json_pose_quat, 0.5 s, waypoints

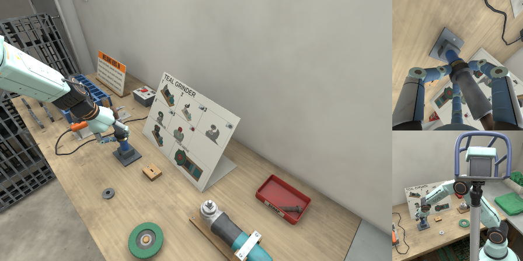R 486 350 127, 42 5 -91, 90 12 42, 41, tips 0 -21 142, 29 15 146, -29 14 145. Base. Camera 277 -270 664, 54 53 -66, 71 -70 1
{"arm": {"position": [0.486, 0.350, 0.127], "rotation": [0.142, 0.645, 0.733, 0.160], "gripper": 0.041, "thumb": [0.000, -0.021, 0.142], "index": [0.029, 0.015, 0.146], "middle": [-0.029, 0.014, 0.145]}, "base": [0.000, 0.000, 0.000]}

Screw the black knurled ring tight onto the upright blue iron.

{"arm": {"position": [0.487, 0.359, 0.127], "rotation": [0.197, 0.907, 0.364, 0.083], "gripper": 0.026, "thumb": [0.000, -0.003, 0.133], "index": [-0.011, -0.003, 0.120], "middle": [0.010, -0.004, 0.122]}}
